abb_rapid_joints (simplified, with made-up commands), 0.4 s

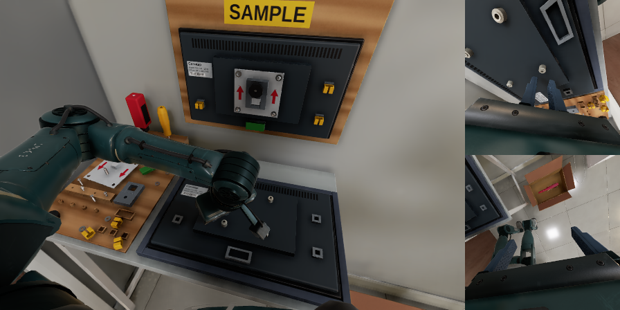R joints 106 79 -74 126 -67 114 -127, 305 -325 317, 0 0 -100, 0 -100 0, 110. L joints 73 42 -91 127 59 -104 138, 368 184 87, 21 29 -93, -81 59 0, 22. Torso joints 395. Base. Head 24 41. Camera 106 34 531, 69 31 -66, 41 -91 0
T_ROB_R: MoveAbsJ [106.5,78.5,-74.0,125.9,-67.1,113.8,-127.4], v10, fine, tool0;
T_ROB_R: g_MoveTo 110.0;
T_ROB_L: MoveAbsJ [73.1,42.1,-91.1,127.3,58.8,-103.5,138.4], v10, fine, tool0;
T_ROB_L: g_MoveTo 22.1;
Set_torso [395.3];
Set_base [0.0,0.0,0.0];
Set_head [24.0,41.2];

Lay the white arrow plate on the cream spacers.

T_ROB_R: MoveAbsJ [106.5,78.5,-73.9,125.8,-67.1,113.8,-127.3], v10, fine, tool0;
T_ROB_L: MoveAbsJ [78.5,66.8,-88.9,129.2,65.4,-89.6,104.5], v300, fine, tool0;
T_ROB_L: g_MoveTo 34.1;
